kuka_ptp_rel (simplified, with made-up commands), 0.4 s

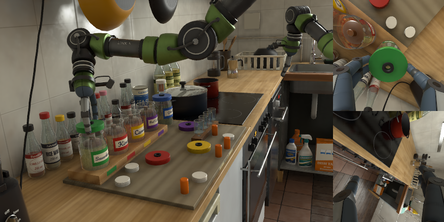R joints 38 -21 142 0 -111 -2, 352 -422 230, 61 -45 -65, 53 -38 76, 126, tips 0 -75 146, 12 74 147, -12 74 147. L joints 22 41 56 -39 -107 -79, 609 503 169, 0 0 -100, -66 75 0, 74, tips 0 46 145, 12 -45 147, -12 -46 146. Torso joints 816. Base. Camera -113 1100 460, 57 -77 -28, -81 -58 -6

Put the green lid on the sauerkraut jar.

L: PTP_REL {A1 -0.05, A2 -0.05, A3 -3.29, A4 0.61, A5 2.57, A6 2.22}
L: GRIP(59.1)
